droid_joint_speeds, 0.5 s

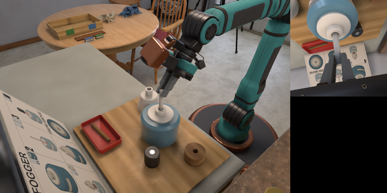R joints 22 -12 103 0 52 0, 621 -221 211, 56 -22 -80, 37 93 0, 12. Camera 1109 20 635, -65 -41 -63, -53 85 -1

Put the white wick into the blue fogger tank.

[0.00, 0.00, 0.17, 0.00, -0.16, 0.00, 1.00]
